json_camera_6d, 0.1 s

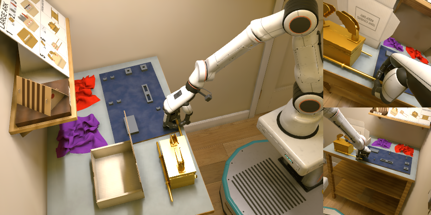R 76 87 1397, 11 78 61, -98 17 -4, 0, tips 24 55 155, 26 77 157, 10 64 89, -14 62 80, -31 59 72. Camera 1136, -6 -65 -76
{"arm": {"position": [0.076, 0.087, 1.397], "rotation": [0.138, 0.599, -0.789, -0.984, 0.174, -0.041], "gripper": 0.000, "thumb": [0.024, 0.055, 0.155], "index": [0.026, 0.077, 0.157], "middle": [0.010, 0.064, 0.089], "ring": [-0.014, 0.062, 0.080], "little": [-0.031, 0.059, 0.072]}}

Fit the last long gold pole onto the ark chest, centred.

{"arm": {"position": [0.079, 0.097, 1.390], "rotation": [0.137, 0.595, -0.792, -0.984, 0.174, -0.040], "gripper": 0.000, "thumb": [0.027, 0.067, 0.150], "index": [0.029, 0.063, 0.148], "middle": [0.010, 0.064, 0.089], "ring": [-0.014, 0.062, 0.080], "little": [-0.031, 0.059, 0.072]}}
